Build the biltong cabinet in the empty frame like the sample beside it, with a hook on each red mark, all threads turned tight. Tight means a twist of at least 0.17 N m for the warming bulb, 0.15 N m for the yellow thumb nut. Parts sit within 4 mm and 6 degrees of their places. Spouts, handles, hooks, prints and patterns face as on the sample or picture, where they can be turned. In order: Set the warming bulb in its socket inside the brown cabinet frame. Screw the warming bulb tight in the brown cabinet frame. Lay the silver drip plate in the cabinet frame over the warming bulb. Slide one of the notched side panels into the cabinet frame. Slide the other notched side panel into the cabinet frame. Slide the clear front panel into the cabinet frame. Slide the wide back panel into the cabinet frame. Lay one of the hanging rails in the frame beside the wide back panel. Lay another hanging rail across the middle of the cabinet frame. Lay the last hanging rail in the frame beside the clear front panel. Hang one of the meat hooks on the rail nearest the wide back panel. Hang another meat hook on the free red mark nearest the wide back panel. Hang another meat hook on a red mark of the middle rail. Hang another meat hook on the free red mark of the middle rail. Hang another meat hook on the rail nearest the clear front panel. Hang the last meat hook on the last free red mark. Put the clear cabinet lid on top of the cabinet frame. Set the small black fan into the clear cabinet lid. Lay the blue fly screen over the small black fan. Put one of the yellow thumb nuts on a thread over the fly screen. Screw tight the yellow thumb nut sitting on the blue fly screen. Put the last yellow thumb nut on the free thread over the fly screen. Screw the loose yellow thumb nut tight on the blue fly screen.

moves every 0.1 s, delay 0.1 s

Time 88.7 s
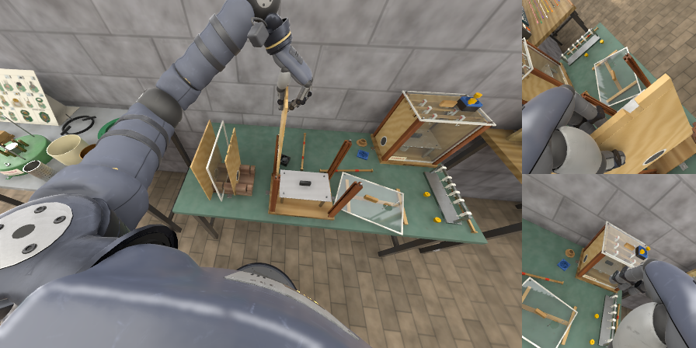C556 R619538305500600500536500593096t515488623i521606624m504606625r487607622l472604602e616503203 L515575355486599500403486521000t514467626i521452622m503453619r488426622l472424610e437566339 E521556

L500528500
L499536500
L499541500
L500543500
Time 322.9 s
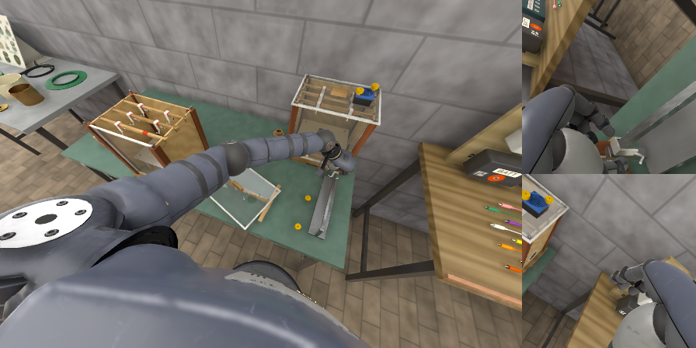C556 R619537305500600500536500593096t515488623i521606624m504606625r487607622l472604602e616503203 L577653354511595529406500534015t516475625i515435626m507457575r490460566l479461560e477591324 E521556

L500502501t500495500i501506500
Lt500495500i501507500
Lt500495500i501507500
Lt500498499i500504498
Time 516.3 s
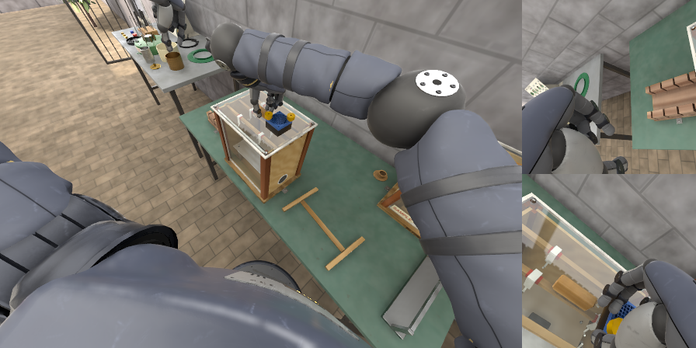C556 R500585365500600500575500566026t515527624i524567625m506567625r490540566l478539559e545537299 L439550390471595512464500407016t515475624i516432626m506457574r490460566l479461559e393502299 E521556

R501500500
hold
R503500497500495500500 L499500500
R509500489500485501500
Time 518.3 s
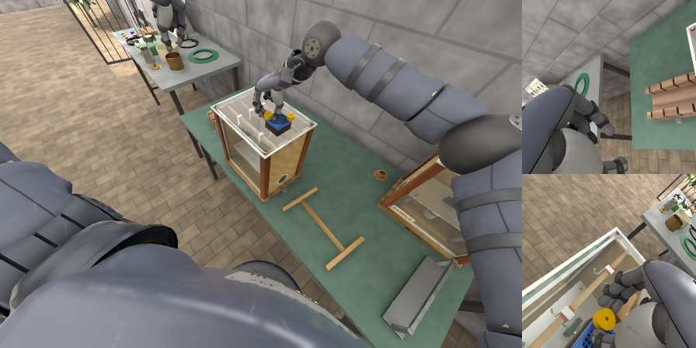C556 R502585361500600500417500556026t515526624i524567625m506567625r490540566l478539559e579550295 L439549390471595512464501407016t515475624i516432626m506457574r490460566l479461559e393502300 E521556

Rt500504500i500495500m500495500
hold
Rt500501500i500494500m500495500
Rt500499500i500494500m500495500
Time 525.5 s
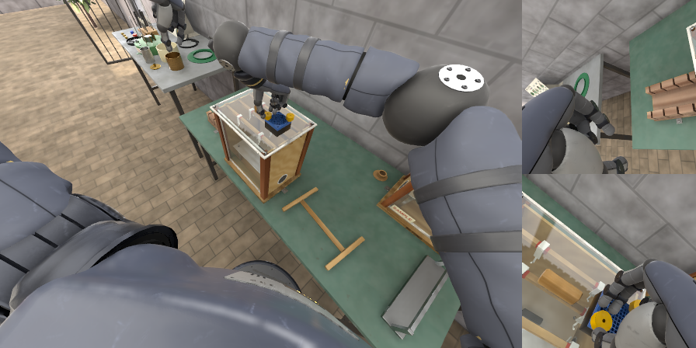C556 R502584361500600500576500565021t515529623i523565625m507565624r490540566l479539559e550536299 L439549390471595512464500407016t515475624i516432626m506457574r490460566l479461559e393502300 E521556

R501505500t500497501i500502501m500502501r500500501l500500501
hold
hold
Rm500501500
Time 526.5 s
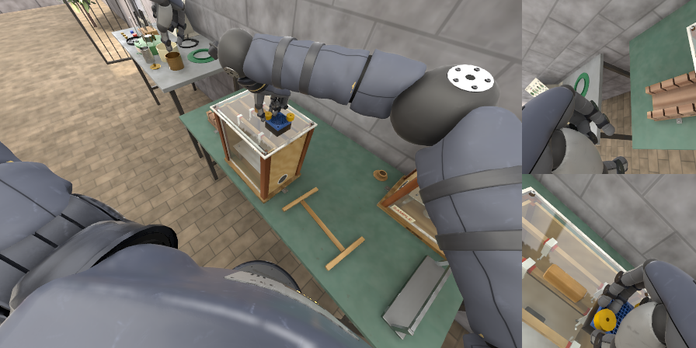C556 R502585361500600501568499574026t515526624i523567626m507567625r490540566l478539560e554536299 L439550390471595512464500407016t515475624i516432626m506457574r490460566l479461559e393502299 E521556

R500500500500463500500e536500495
R500500500500464500500
R500499500500470500500
R500499500500479501500t500501500
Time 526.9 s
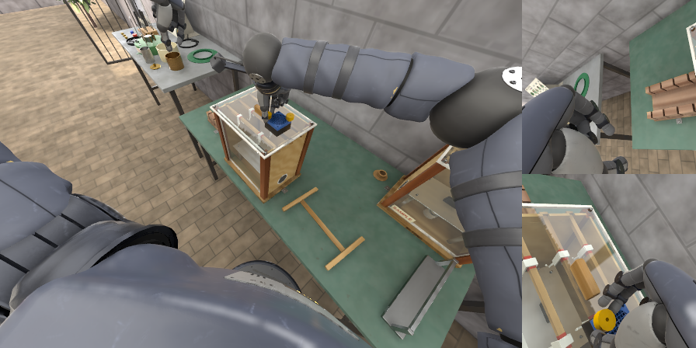C556 R502585361500600500523499597026t515526624i523567626m507567625r490540566l478539560e567536297 L439549390471595512464500407016t515475624i516432626m506457574r490460566l479461559e393502299 E521556

R500499500500489501500
hold
hold
R500501499t500505500i500495500m500496500
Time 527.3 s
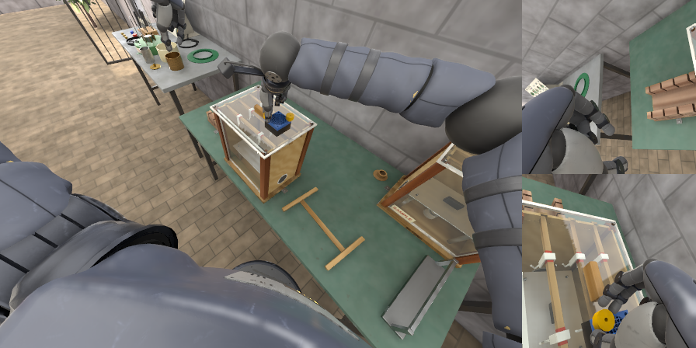C556 R502585361500600501502499600026t515526624i523567626m507567625r490540566l478539560e572538296 L439549390471595512464501407016t515475624i516432626m506457574r490460566l479461559e393502299 E521556

R500501499499500500500i500494500m500495500
Rt500502500i500494500
Rt500499500i500494500m500495500
Rt500507498i500496499m500498499r500500499
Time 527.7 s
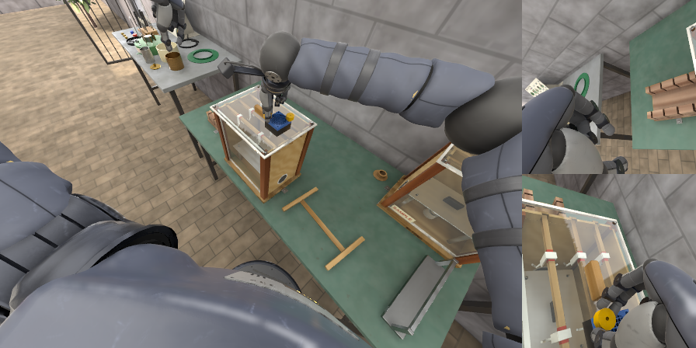C556 R502585361500600500502500600020t515528625i524563626m507563625r490540566l478539560e572538296 L439549390471595512464501407016t515475624i516432626m506457574r490460566l479461559e393502300 E521556

R500500500500501500500t501520494i499491497m499493497r500500497l501501498
R500500499500507500500t503531488i498487494m499488494
R501500500501514500500t504533486i497485494m499486494r500500497l501501497
R501500501500523500500i497485494r500500497e481492503
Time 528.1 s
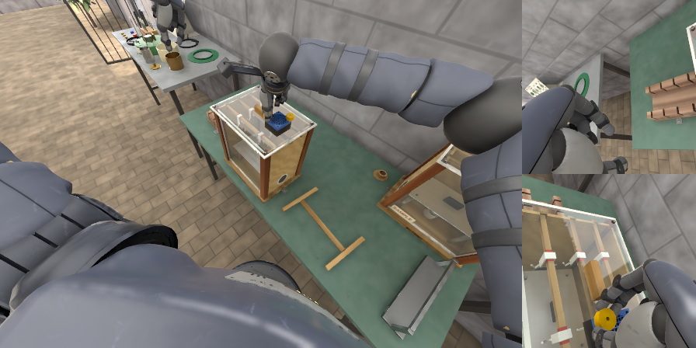C556 R502585361500600500507500600015t514531624i524560625m506562625r490540564l479540558e571538297 L439549390471595512464500407016t515475624i516432626m506457574r490460566l479461559e393502300 E521556

R501499501500530500500m499486493r500500497l500500498
R501499500500532499500t508531487m499485493r500500497l500500498
R502499500500532499500t511531487m499484492r500500497l500500498
R502499499500527500500 L502499500
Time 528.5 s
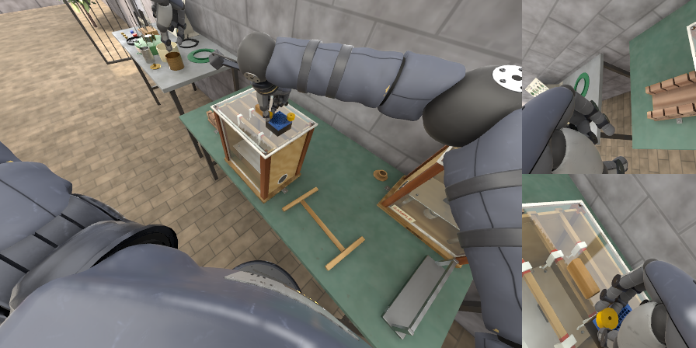C556 R502585361500600500544500590013t508532623i525558625m505563625r490540561l479540556e562535298 L439549390471595512464500407016t515475624i516432626m506457574r490460566l479461559e393502299 E521556

R502499499500519500500t516531487m500483492r500501497l500501498
R501499499500510500500t518531487l500501498
Rt518530487i496485494m501486493l500501498 L500500499
hold
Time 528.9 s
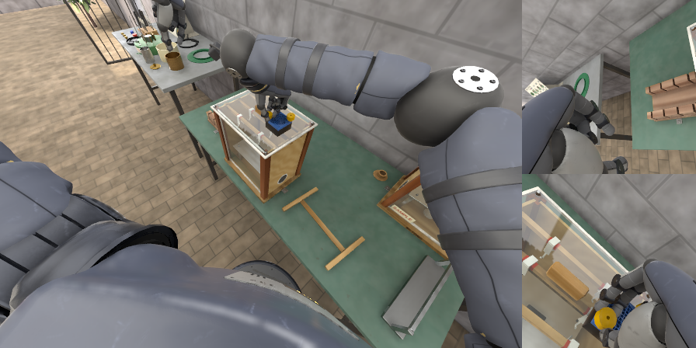C556 R502585361500600500568500573011t507533623i525559625m505560624r490541558l478541553e554536299 L439549390471595512464500407016t515475624i516432626m506457574r490460566l479461559e393502300 E521556

Rt518530487i495484493r500501499l500501498
Rt514524491i496487495m499489495l500500499
R499499501500502500500t505508498i498496498m499496498
R499499501500504500500t500499500i500501500m500501500r500499501l500499501
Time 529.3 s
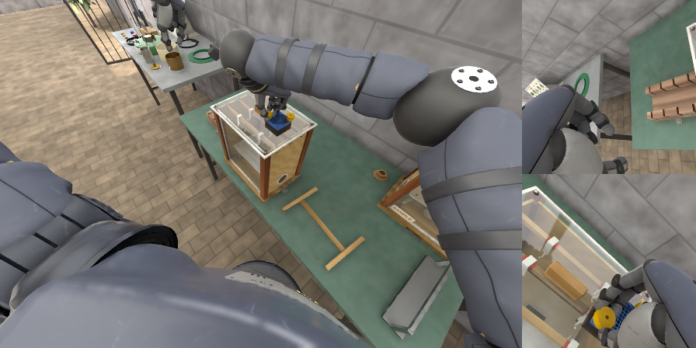C556 R502585361500600500569500573012t508533623i526559625m506560624r490542556l478542551e554536299 L439549390471595512464500407016t515475624i516432626m506457574r490460566l479461559e393502300 E521556

R499499500500506500500t500498500i500502500m500502500l500500501
R499500500500507500500t501497500i500503500m500503500
R500500500500506500500t501497500i500504500m500504500
R500500500499505500500t505494501i499508500m501507500r500500502l500500502
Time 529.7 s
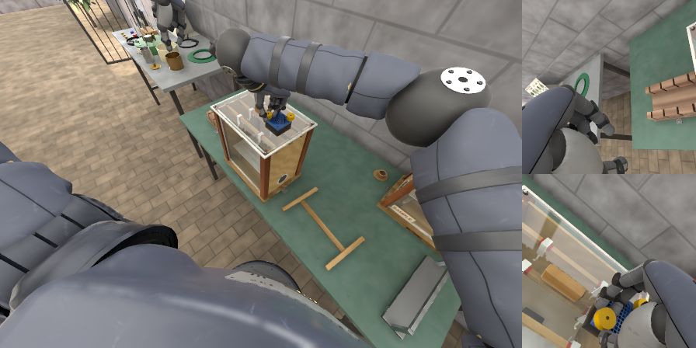C556 R502585361500600501575500566019t507529623i526562625m506564625r490541557l478541552e551536299 L439549390471595512464500407016t515475624i516432626m506457574r490460566l479461559e393502300 E521556

Rt506496501i499506500m501506500r500500506l501498505
R500500499500501500500t506497501i498503500m500502501
Rr500500503l500500502
Rt502500500i499500500r500500502l500500502
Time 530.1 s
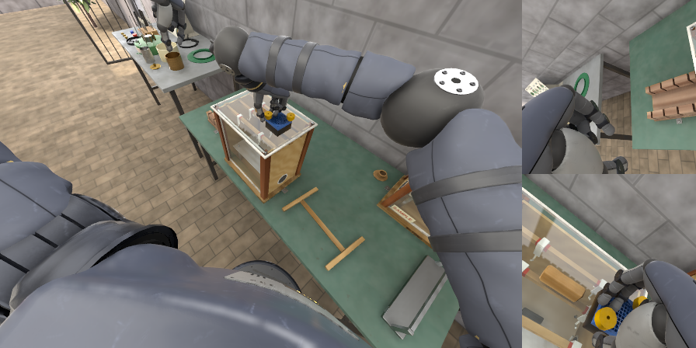C556 R502585361500600500577500564029t513525624i524569625m506569625r490540563l478539557e550537299 L439549390471595512464500407016t515475624i516432626m506457574r490460566l479461559e393502299 E521556

Rr500500502l501499502
Rl501499503
Rr500500502
R501500500
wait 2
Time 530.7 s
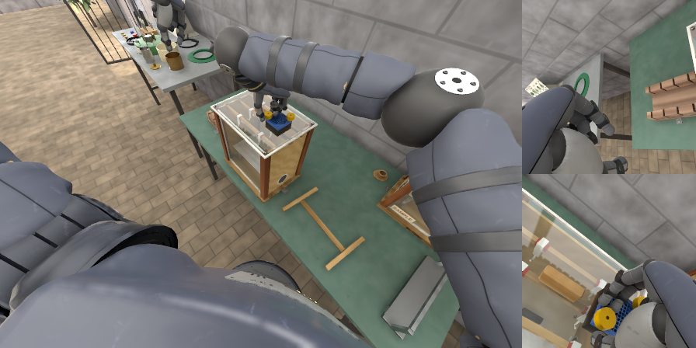C556 R502585361500600500577500564029t515525624i524569625m506568626r491540566l479539560e550537299 L439549390471595512464500407016t515475624i516432626m506457574r490460566l479461559e393502300 E521556

hold
R500495500t500499500i500501500m500501499
R500491500e498492499
R501487500500499500500m500501500
R502486499500497500500
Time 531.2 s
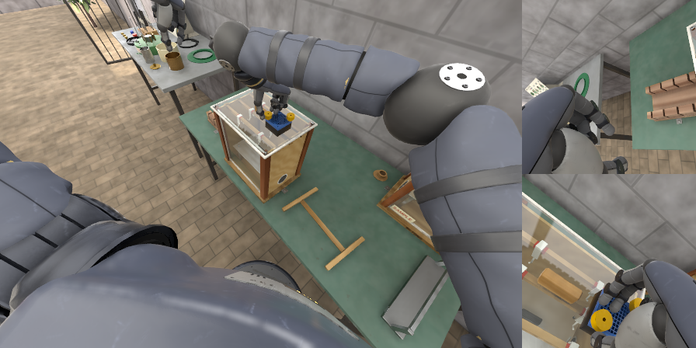C556 R502583361500600500577500564030t514524624i524569625m506569625r491540566l479539560e550535299 L439549390471595512464500407016t515475624i516432626m506457574r490460566l479461559e393502299 E521556

R506487499500491500500
R510491499500486500500
R513494499500483500500
R514496499500481500500
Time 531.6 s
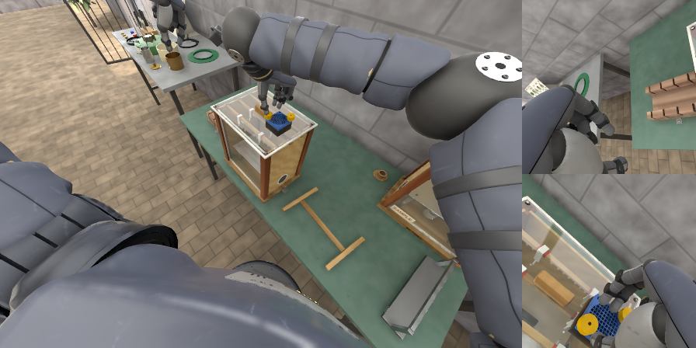C556 R505578361500600500566500575031t514524624i524570625m506570625r491540566l479539560e556532298 L439550390471595512464500407016t515475624i516432626m506457574r490460566l479461559e393502300 E521556

R514498499500480500500
R513500499500481500500e531500494
R512500499500481500500e529499493
R513500499500481500500
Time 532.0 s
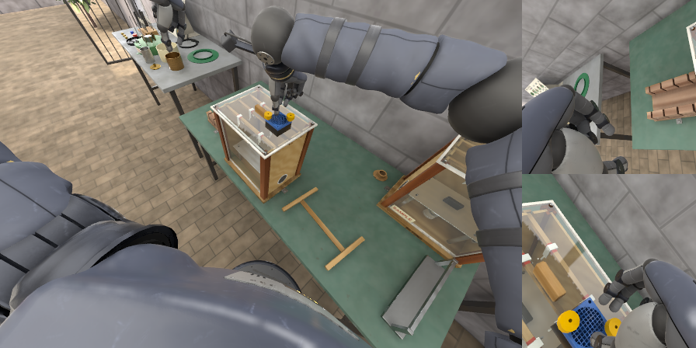C556 R511578360500600500542500591031t514524624i524570625m506570625r491540566l479539560e569532296 L439550390471595512464501407016t515475624i516432626m506457574r490460566l479461559e393502300 E521556

R513501498500481500500
R513502498500481501500
R513503499500482500500
R512505499500484500500
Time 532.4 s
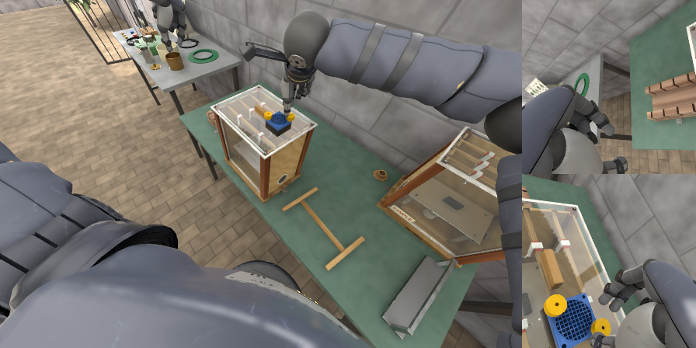C556 R516578360500600500515500599031t514524624i524570625m506570625r491540566l479539560e581534293 L439550390471595512464500407016t515475624i516432626m506457574r490460566l479461559e393502300 E521556

R507508499499489500500
R503510500499494500500
R500511500500498500500
R500511500
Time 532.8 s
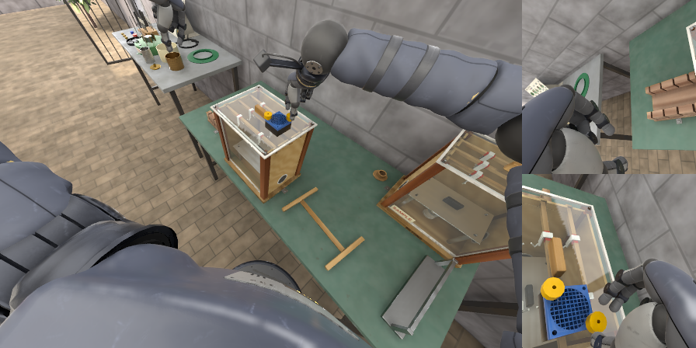C556 R519582360500600500500500600031t514524624i524570625m506570625r491540566l479539560e587537291 L439550390471595512464500407016t515475624i516432626m506457574r490460566l479461559e393502300 E521556

R500509500
R500506500
R500503499
hold
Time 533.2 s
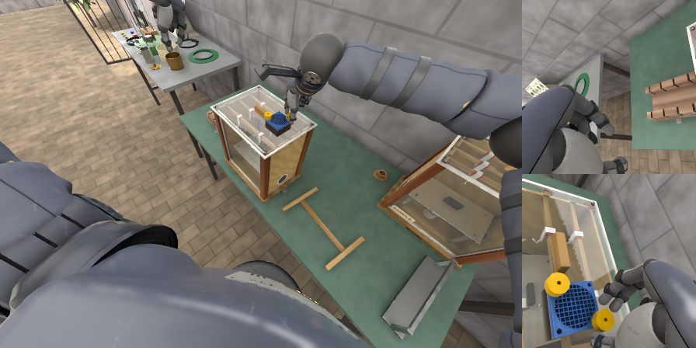C556 R519585360500600500501500600031t514524624i524570625m506570625r491540566l479539560e587540291 L439550390471595512464500407016t515475624i516432626m506457574r490460566l479461559e393502300 E521556

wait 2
Rt501505500i500495500m500495500
hold
Ri500495500m500495500
Rt500499500i500495500m500495500
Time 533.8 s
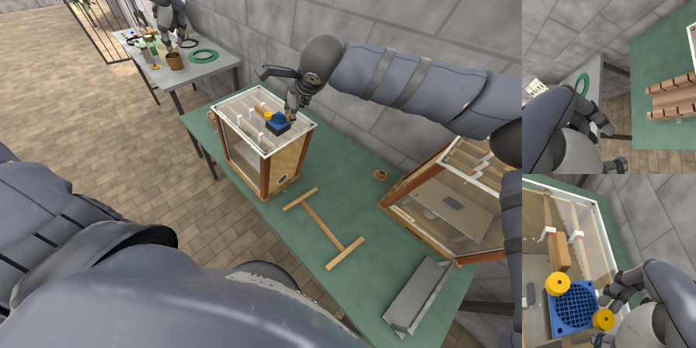C556 R519585360500600500501500600024t515527624i524566625m506566625r491540566l479539560e587540291 L439550390471595512464500407016t515475624i516432626m506457574r490460566l479461559e393502300 E521556

Ri500495500m500495500
Ri500495500m500495500
Ri500495500m500494500
R499500500500501500500t501512497i499495498m500495497r500500499l500500499
